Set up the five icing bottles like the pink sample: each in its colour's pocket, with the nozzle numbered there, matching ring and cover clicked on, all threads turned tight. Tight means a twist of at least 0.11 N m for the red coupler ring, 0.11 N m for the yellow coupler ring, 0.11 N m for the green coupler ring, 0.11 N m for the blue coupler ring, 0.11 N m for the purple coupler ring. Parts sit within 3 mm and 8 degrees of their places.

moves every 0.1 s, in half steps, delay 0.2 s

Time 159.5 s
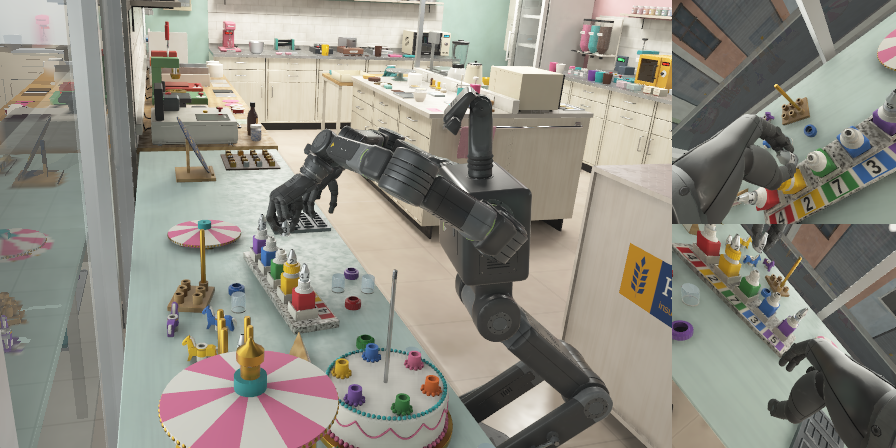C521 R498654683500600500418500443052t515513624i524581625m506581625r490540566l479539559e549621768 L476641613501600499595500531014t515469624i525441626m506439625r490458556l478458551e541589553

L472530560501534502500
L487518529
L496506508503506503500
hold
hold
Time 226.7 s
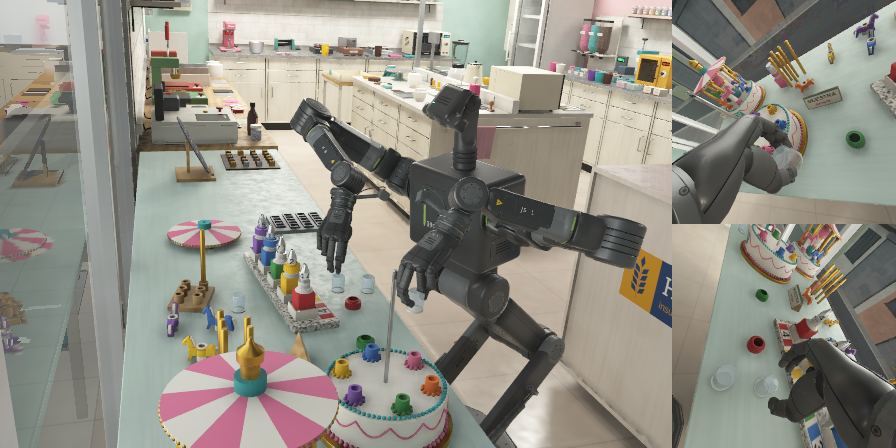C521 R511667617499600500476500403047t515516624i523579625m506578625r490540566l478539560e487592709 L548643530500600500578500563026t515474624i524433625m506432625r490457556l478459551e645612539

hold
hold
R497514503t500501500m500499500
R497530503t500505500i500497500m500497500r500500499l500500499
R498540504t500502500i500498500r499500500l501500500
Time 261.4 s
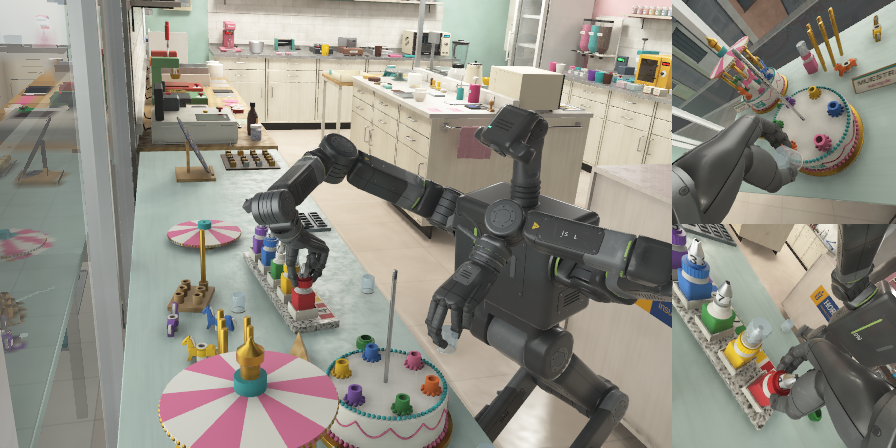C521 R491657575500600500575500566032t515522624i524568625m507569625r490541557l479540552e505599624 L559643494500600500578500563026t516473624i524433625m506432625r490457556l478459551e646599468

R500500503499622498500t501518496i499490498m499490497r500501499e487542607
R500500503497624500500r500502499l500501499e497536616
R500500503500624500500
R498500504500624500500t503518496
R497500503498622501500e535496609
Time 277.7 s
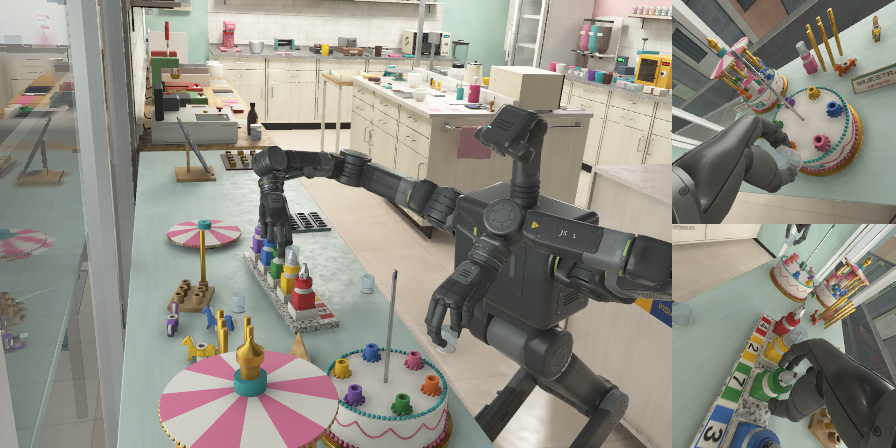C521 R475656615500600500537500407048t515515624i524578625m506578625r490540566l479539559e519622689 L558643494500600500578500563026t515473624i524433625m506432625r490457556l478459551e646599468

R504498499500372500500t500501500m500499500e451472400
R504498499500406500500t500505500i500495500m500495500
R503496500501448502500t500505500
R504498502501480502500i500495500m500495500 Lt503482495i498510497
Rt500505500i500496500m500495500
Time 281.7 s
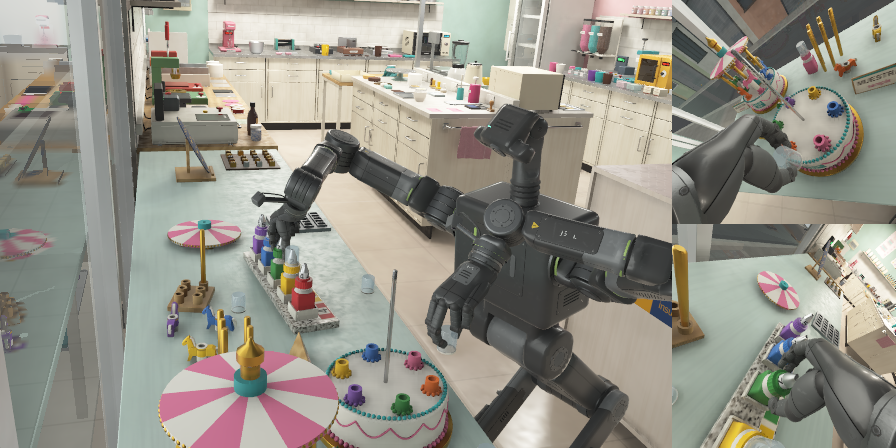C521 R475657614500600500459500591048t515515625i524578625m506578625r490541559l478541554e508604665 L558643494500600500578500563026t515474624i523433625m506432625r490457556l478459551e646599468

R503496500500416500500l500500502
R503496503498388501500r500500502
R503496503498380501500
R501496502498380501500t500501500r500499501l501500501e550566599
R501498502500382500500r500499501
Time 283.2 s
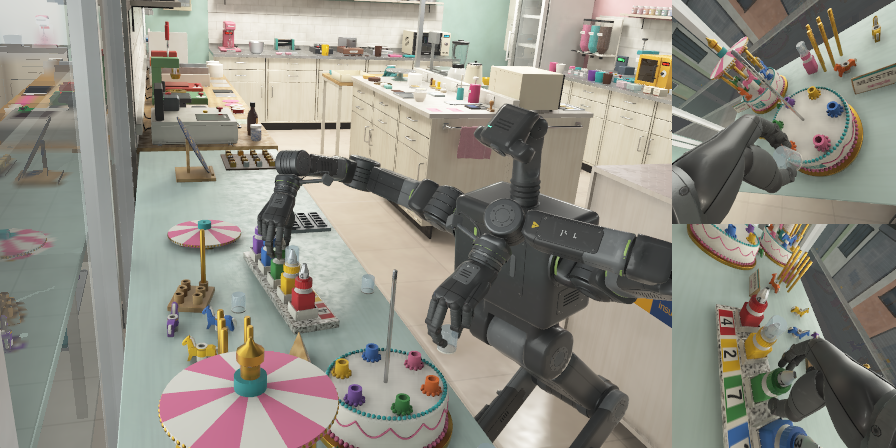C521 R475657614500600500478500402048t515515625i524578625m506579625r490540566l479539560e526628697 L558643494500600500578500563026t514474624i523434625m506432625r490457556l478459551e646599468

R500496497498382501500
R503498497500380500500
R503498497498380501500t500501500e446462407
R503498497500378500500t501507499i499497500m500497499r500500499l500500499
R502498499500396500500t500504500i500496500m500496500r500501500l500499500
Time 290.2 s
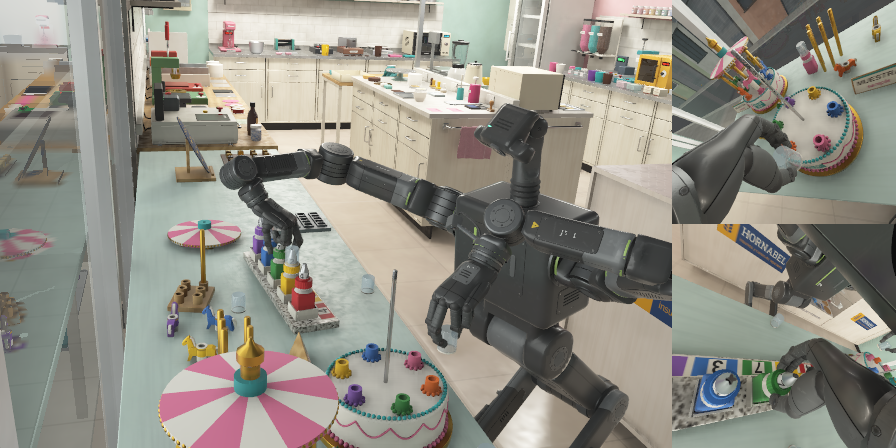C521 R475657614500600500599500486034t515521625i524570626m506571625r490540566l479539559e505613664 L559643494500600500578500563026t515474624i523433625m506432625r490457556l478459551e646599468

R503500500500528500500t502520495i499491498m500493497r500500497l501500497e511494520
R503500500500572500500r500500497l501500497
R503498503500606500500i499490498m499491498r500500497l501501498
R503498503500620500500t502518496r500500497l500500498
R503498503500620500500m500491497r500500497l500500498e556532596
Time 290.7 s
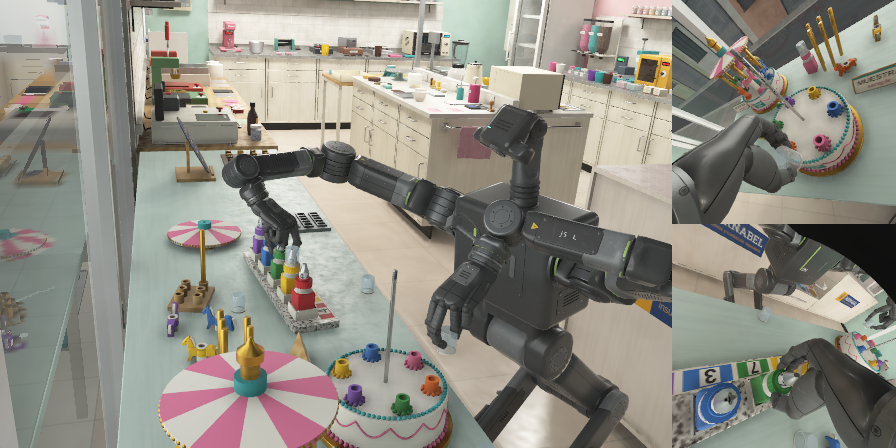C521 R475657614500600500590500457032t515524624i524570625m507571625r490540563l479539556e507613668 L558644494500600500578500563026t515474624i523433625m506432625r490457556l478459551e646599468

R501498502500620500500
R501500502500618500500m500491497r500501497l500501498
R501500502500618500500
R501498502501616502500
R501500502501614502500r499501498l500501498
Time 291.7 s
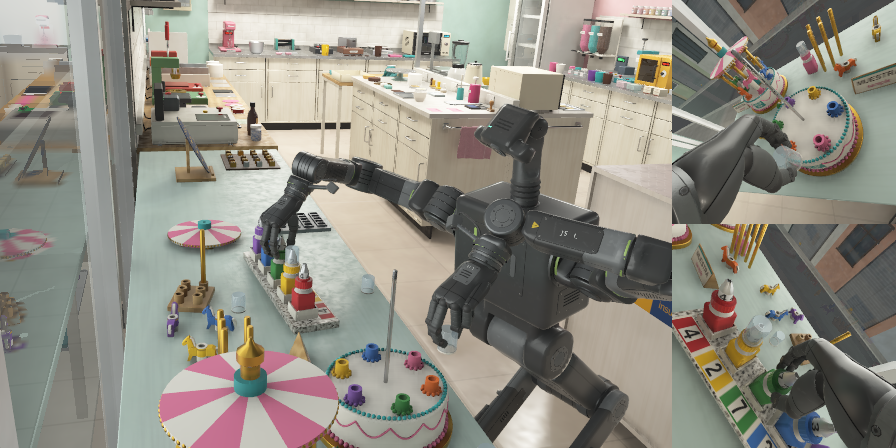C521 R475658614500600500425500433031t515524624i524570625m506571625r490542556l478541551e528630698 L559643494500600500578500563026t515474624i523433625m506432625r490457556l478459551e646599468

R502500499500618500500
R502500499500620500500e446418422
R500502497500622500500
R500500500502620499500
R500500500502608499500e459448409
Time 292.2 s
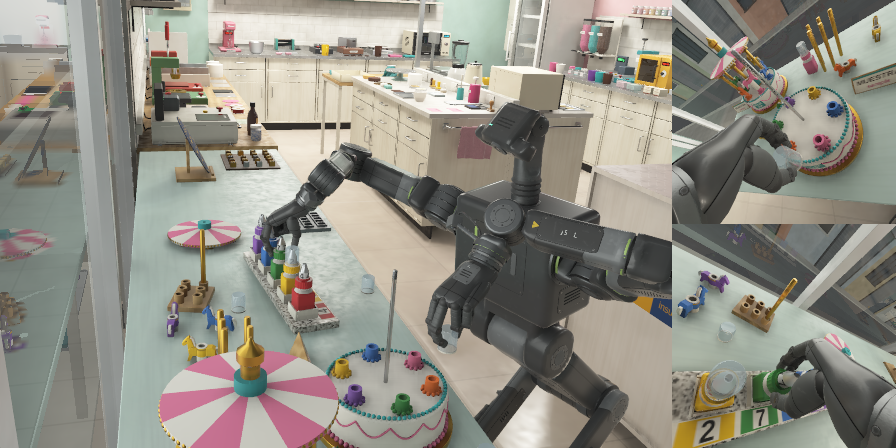C521 R475658614500600499403500525031t515524624i525570625m506570625r490543556l478541551e518617687 L559643494500600500578500563026t515474624i523433625m506432625r490457556l478459551e646598468

R501500502502596499500t507518496
R503500503502580499500
R503498503502566499500t513518496e486476452
R501498502500540500500t515518496i497492498
hold
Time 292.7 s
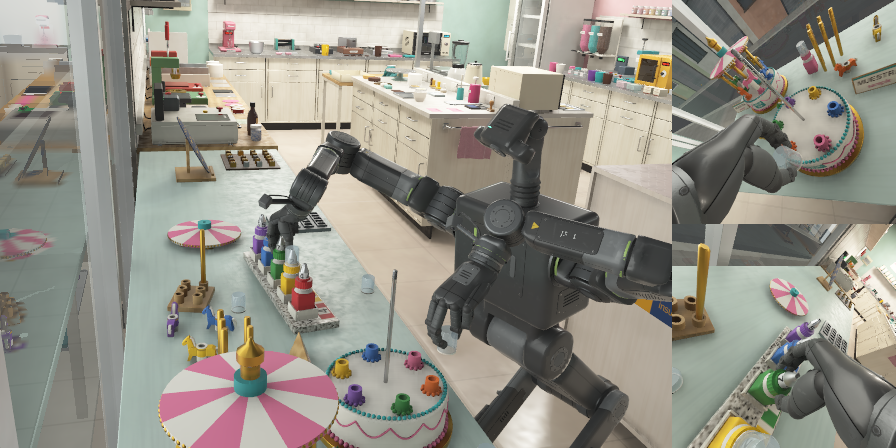C521 R475658614500600500452500588029t508525624i525568625m506569625r490543556l478541551e509606668 L558643494500600500578500563026t515474624i523433625m506432625r490457556l478459551e646599468

Rt517518495i497491497m500495498
hold
hold
R497498500t505508499i499494499m500499500
R496498498t496499500i501499500m500502501
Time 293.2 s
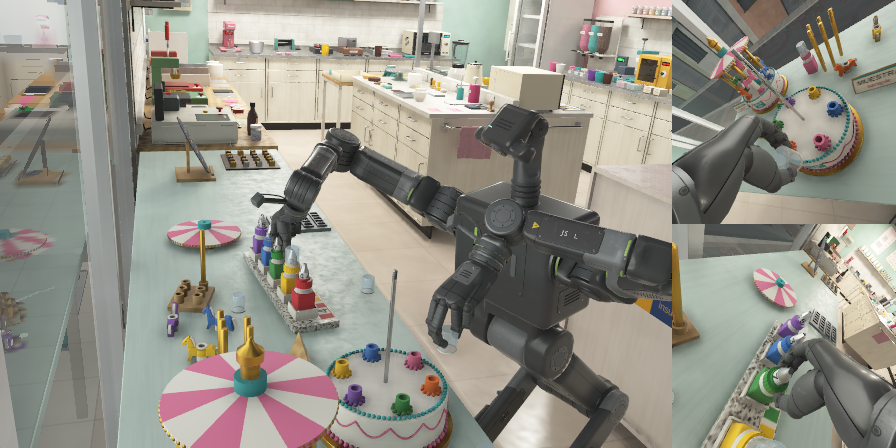C521 R475658614500600501463499593026t512526623i524570625m506565623r490543556l478541551e508604664 L559643494500600500578500563026t515474624i523433625m506432625r490457556l478459551e646599468

Rt496498500i501500500m500503501
R499494498497494500500t498497500i500501500m500504500
R500476500497466500500t499497500i500501500m500503500
R502454499498434501500t500497500i500502500m500503500
R499438496498406501500t503492501i499508500m500509501r500498504l500500502e532498561
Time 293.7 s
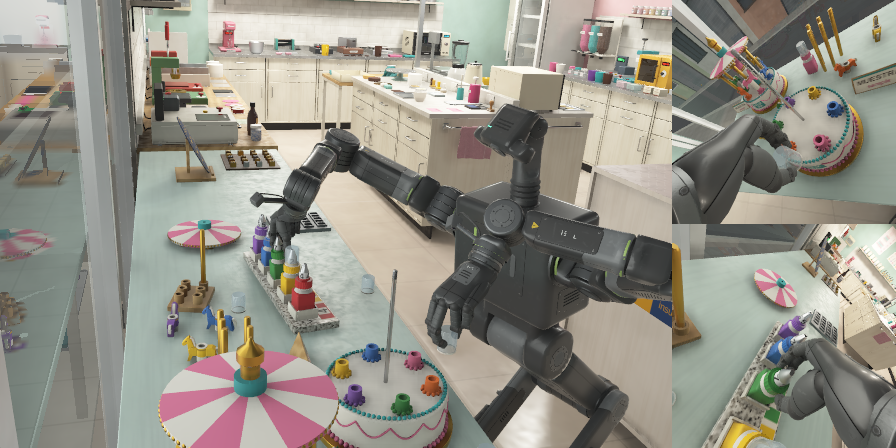C521 R475657614501600500460500592032t508523623i525572625m506569624r490543556l478541551e508604664 L558643494500600500578500563026t515474624i523433625m506432625r490457556l478459551e646599468

R493438488500392500500t505497501i499502500m500504501l500499503
R474460465500386500500t505495501i499504500m500506501r500498507l501498506
R455490439500384500500t504498500i499501500m500502500
R439530420498384501500m500503500r500500504l500500503e497530513
R433560410498384501500m500501500r500500502l500500502e490528500
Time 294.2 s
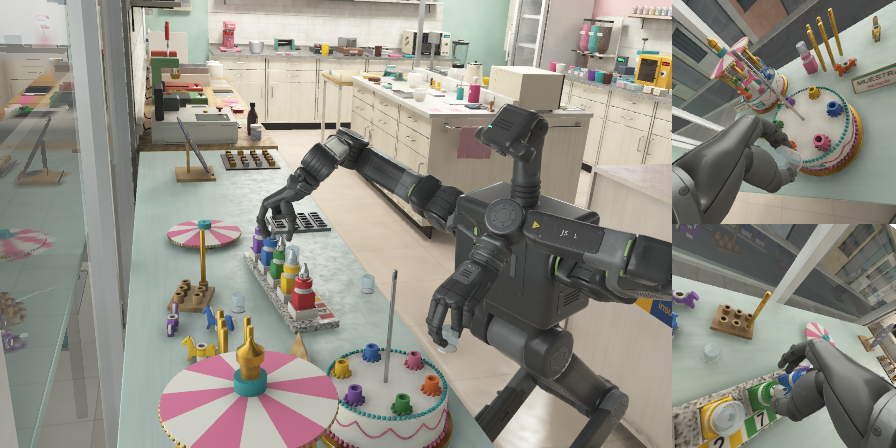C521 R471645610501600500405501531045t513517625i524577626m506577625r490541562l479540556e514605677 L559643494500600500578500563026t515474624i523433625m506432625r490457556l478459551e646599468

R435578411498388501500t501500500r500500502l500500502e480526482
R440576417497396503500
R452570436497418503500r500500501
R466562456497444503500
R484540477498470501500
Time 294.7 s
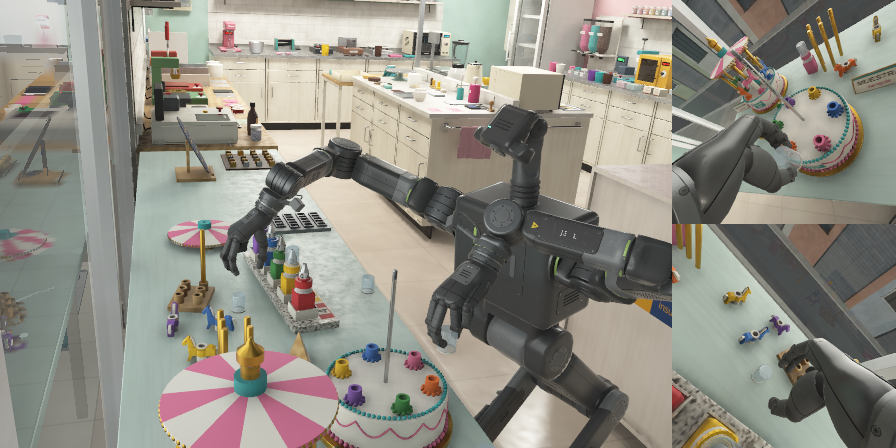C521 R455661589501600501419501442047t515516624i523578626m506578625r490541565l478539559e511612675 L558643494500600500578500563026t515474624i523433625m506432625r490457556l478459551e646599468

R495518491
hold
hold
hold
R506514498
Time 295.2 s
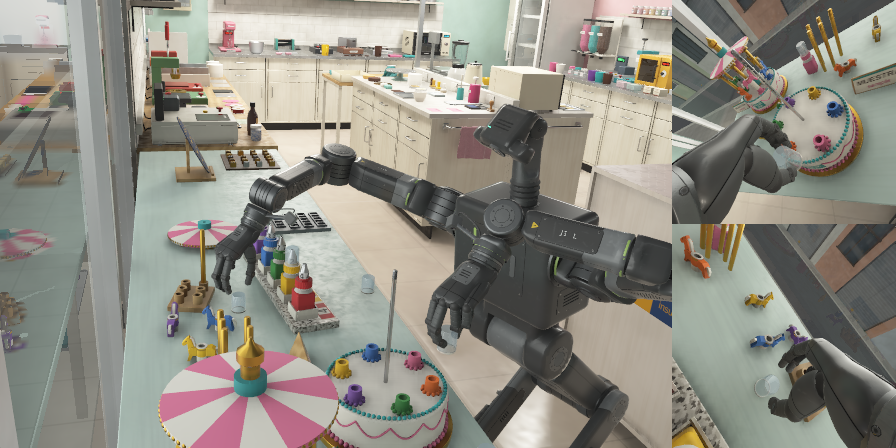C521 R452668585500600500431500428047t515516624i523578626m506578625r490541566l478539559e507615670 L558643494500600500578500563026t515474624i523433625m506432625r490457556l478459551e646599468

R507530496t501505500i500497500m500498500
R507540496t500502500
R504538499t500505500i500495500m500495500
R503528500t500504500i500495500
R503518500t500504500i500495500m500495500
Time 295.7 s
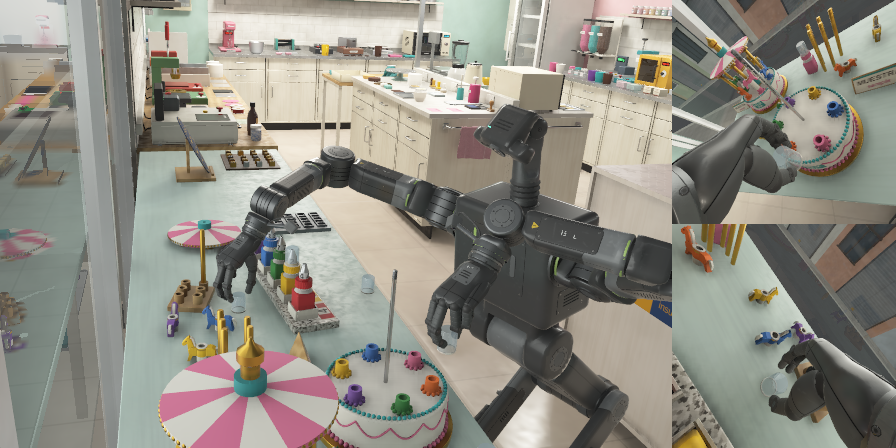C521 R453674584500600500431500428042t515519624i523575626m506576625r490541566l478539559e507617670 L558643494500600500578500563026t515474624i523433625m506432625r490457556l478459551e646599468

Rt500504500i500494500m500495500
R503500500t500504500i500495500m500495500
Rt500504500i500494500m500495500
Rt500499500i500499500m500495500
Rt500503499i500498499m500499500
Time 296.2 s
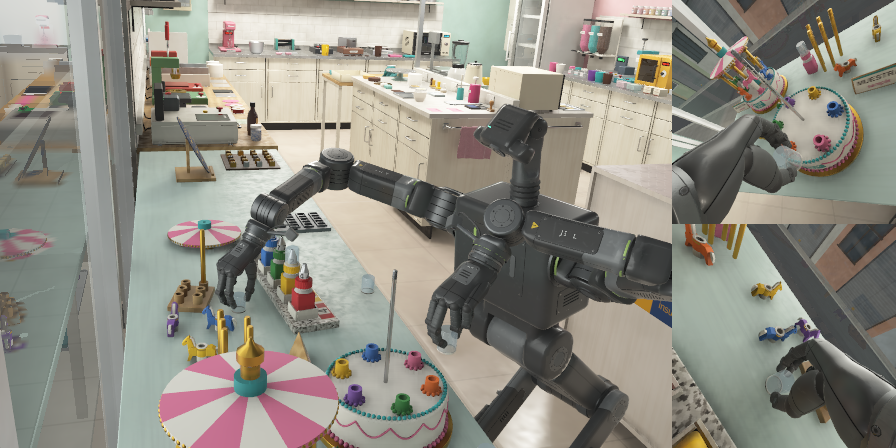C521 R453677584500600500431500428029t515524625i524568626m506569625r490541566l478539559e507618670 L558643494500600500578500563026t515474624i523433625m506432625r490457556l478459551e646599468

R501494502t501510498i500496499m500499499r500500499l501500499e502492499
R504468507500502500500t501516496i499493498m500497498r500500497l501500497e506488508
R508436519500506500500t501516496i499492498m500494498e515482521
R518412550500516500500i499491498m500493498r500500497l500500497e528488547
R524404579500524500500r500500497e541492565
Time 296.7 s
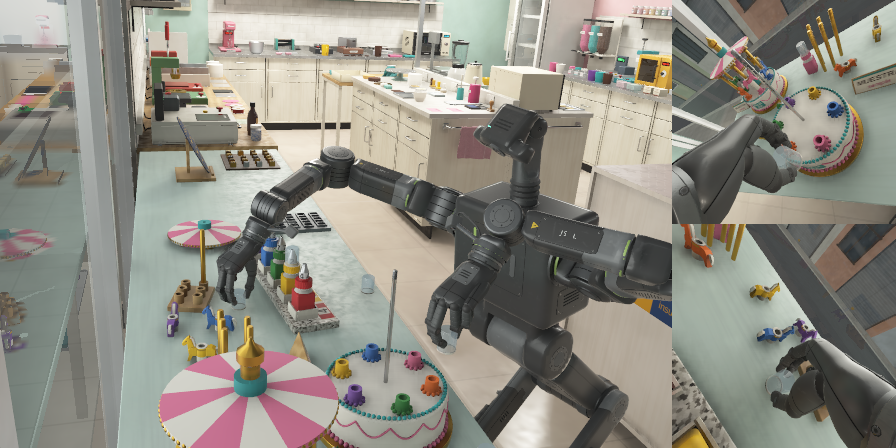C521 R453674585500600500430500428027t515525624i524567626m506568625r490540564l479540557e507617670 L558643494500600500578500563026t515474624i523433625m506432625r490457556l478459551e646599468

R527400599500530500500l500500498
R528402604500532500500t502514497r500500497l501501498
R530404605502532499500
R531410607502534499500r500501497l500501498
R532420611502534499500
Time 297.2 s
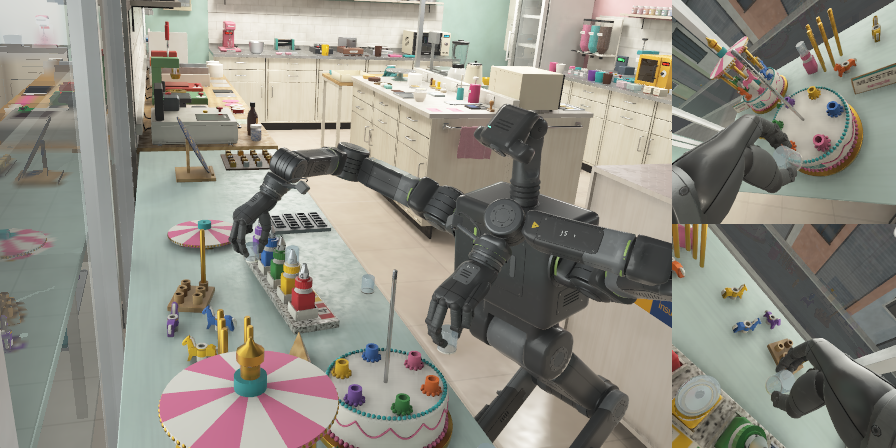C521 R459651606499600499416499446026t514525624i524566626m507568625r490540559l479540554e517617685 L559643494500600500578500563026t515474624i523433625m506432625r490457556l478459551e646599468

R532440611502534499500
R527472592502530499500t503514497r499501499l500501499
R519500564502522499500
R511508532
R505504512502504499500r500501499l500500499
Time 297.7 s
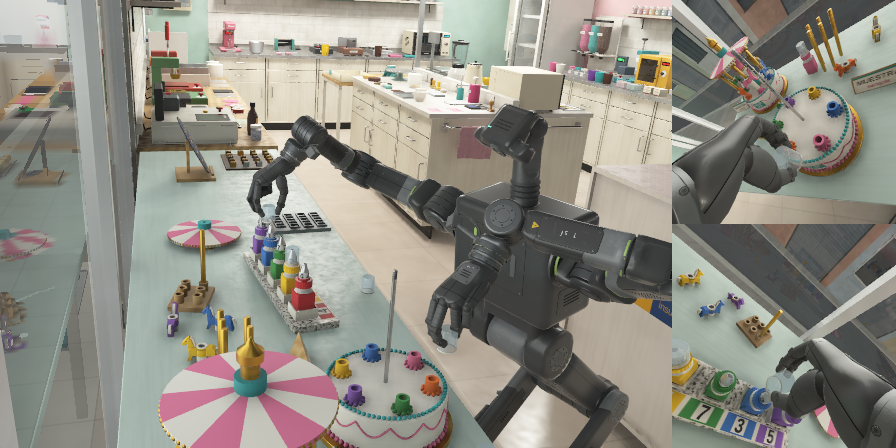C521 R466637631500600499405499470026t515525624i524566626m507567625r490542557l478541552e526625696 L559643494500600500578500563026t515474624i523433625m506432625r490457556l478459551e646599468

hold
hold
hold
R503510497t502522493i498488496m499490496
R502522496t503528491i497486495m499488495
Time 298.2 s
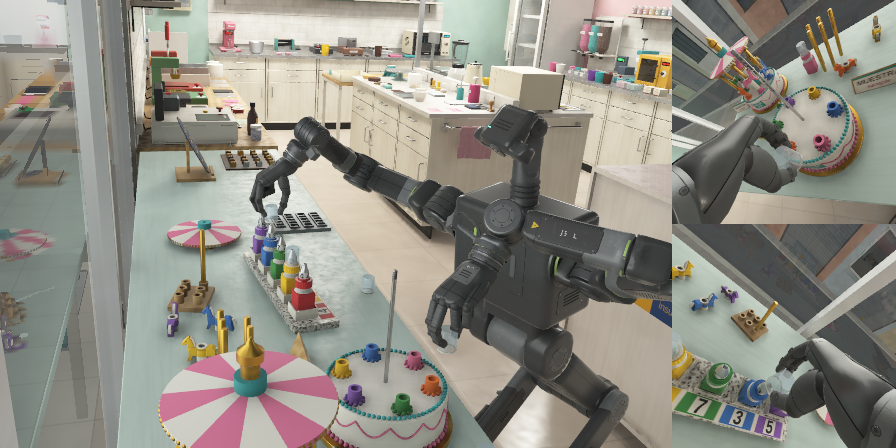C521 R466638633500600500404500473026t516525624i524566626m507567625r490543556l478542551e527627698 L558643494500600500578500563026t515474624i523433625m506432625r490457556l478459551e646599468

R502534496i497485495m499488495
R500538497t503529490m500487495
R502536499
R502528499
R503520500
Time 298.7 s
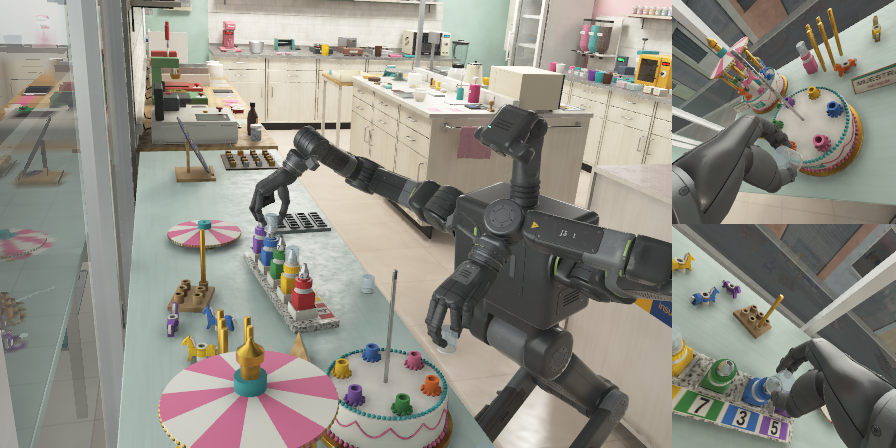C521 R466645633500600500404500473025t515526624i523566625m506566625r490543556l478542551e529630699 L558643494500600500578500563026t515474624i523433625m506432625r490457556l478459551e646599468

R502516499
R502516499
R502518499
R502520499
R502526499
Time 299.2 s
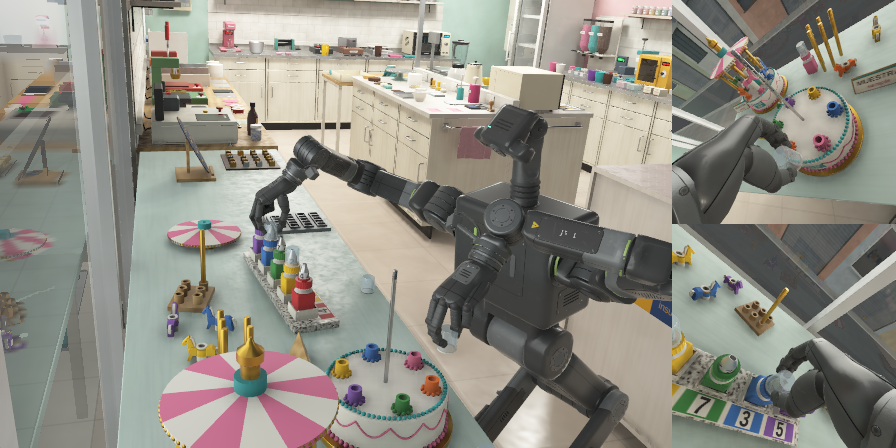C521 R466650633500600500404500473025t515526624i523566625m507566625r490543556l478542551e530632700 L559643494500600500578500563026t515474624i523433625m506432625r490457556l478459551e646599468

R500532500
R501534502
R500534500
R500532500
R500520500
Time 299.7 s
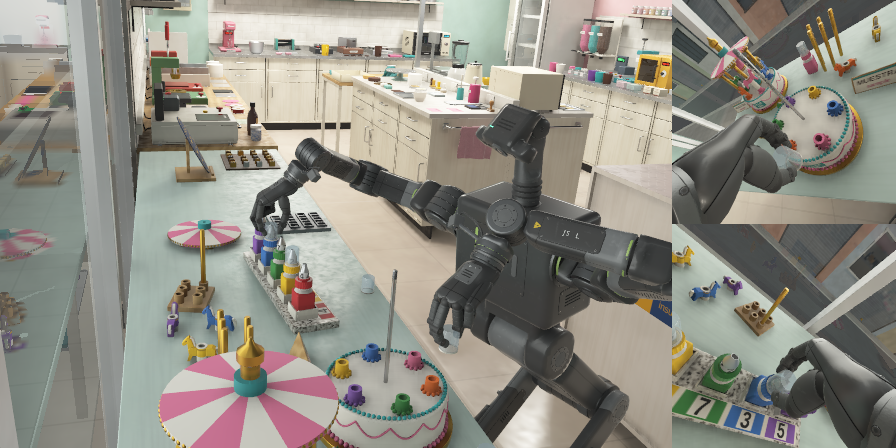C521 R467651633498600499404498473025t515526624i523565625m507566624r490543556l478542551e531633701 L559643494500600500578500563026t515474624i523433625m506432625r490457556l478459551e646599468

R500508500
R500498500
R501490502
R503484500
R502478499
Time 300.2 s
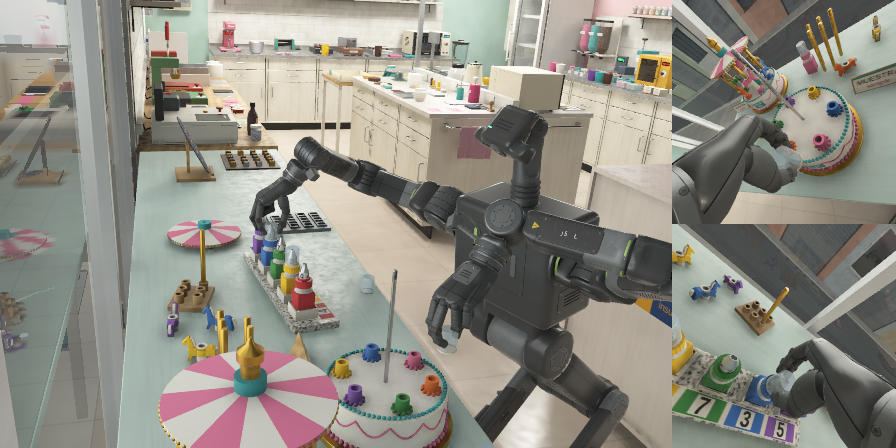C521 R466651633500600500404500473025t515525624i523565625m507566624r490543556l478542551e530632700 L559643494500600500578500563026t515474624i523433625m506432625r490457556l478459551e646599468

hold
hold
hold
R502506499
R502516499t502522494i499489497m499490497
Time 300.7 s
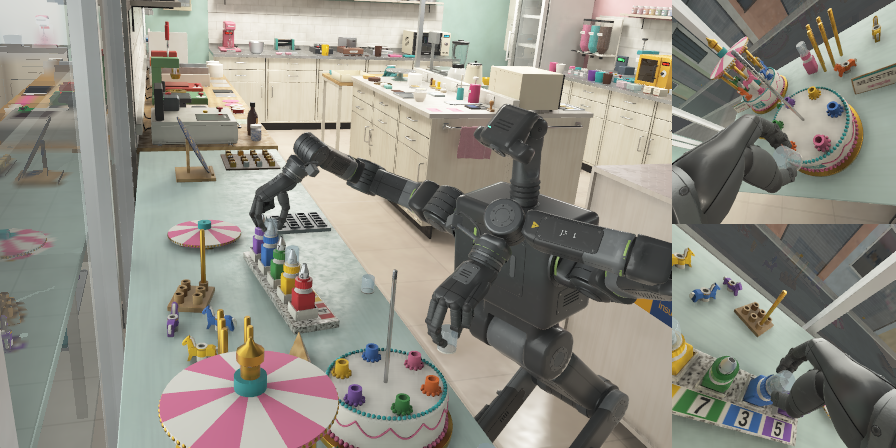C521 R466648633500600500404500473025t515526624i523565625m507566625r490543556l478542551e530631700 L558643494500600500578500563026t515474624i523433625m506432625r490457556l478459551e646599468

R503516500t500508498i500496499m500497499
Rt500499500i500501500m500501500
R503502500t500499500
R502496499t500499500i499502500m500502500
R502470499t500499500i500503500m500503500
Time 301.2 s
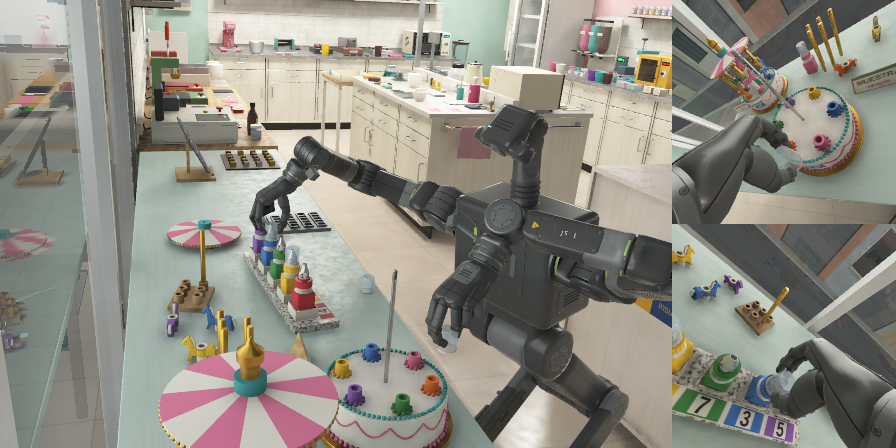C521 R466651633500600500404500473029t515523624i524566625m507567625r490543556l478542551e530632700 L559643494500600500578500563026t515474624i523433625m506432625r490457556l478459551e646599468

R502442499t500498500i500503500m500503500
R502428499t500492499i500508500m500508500r500498503l500499501
R502434499t500493500i500508500r500498506l501498505
R502456499t500496500r500498506l500499504
Rm500502500r500500503l500499503
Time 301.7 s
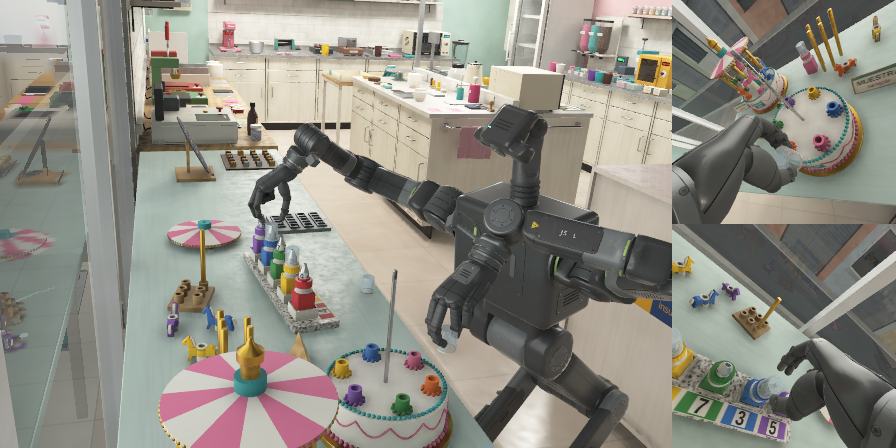C521 R466641633500600500404500473041t515518624i523573625m507574625r490541558l478541551e528629699 L558643494500600500578500563026t515474624i523433625m506432625r490457556l478459551e646599468

R502496499i500501500r500500502l501498503
Rr500500502
Rr500500502l501499502
Rr500500502
Rr500500502l500501501
R500498497
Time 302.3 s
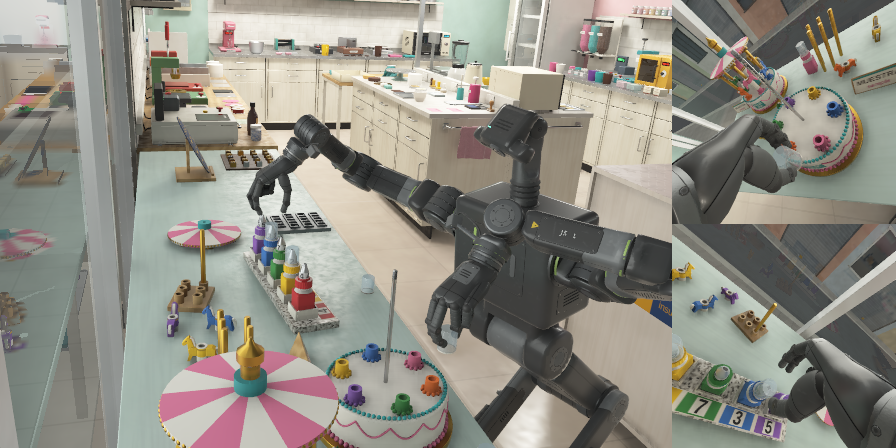C521 R466637633500600500404500473047t515516624i523577625m507578625r490540564l479538558e527627697 L558643494500600500578500563026t515474624i523433625m506432625r490457556l478459551e646599468

Rl500501501
Rl500500501
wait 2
B499497499
B495489495
B489477490
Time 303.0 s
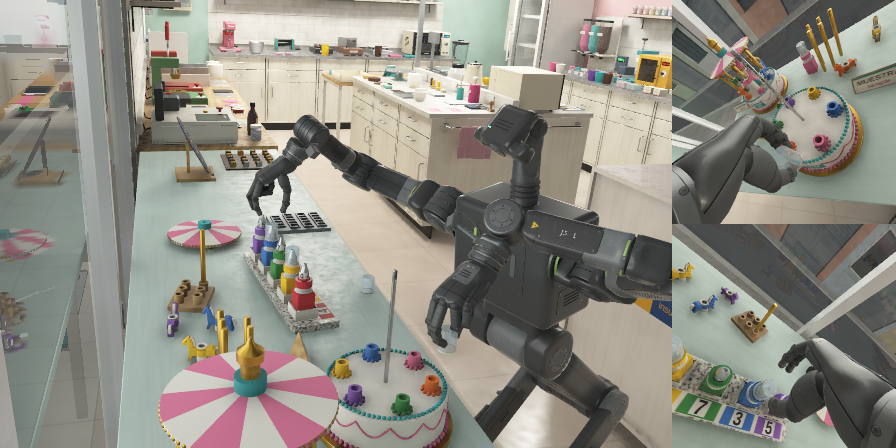C521 R466637633500600500404500473047t515516624i523577625m507578625r490540566l479539559e527627697 L558643494500600500578500563026t515474624i523433625m506432625r490457556l478459551e646599468

B483466485
B479456481
B475447478
B472442476
B471440475
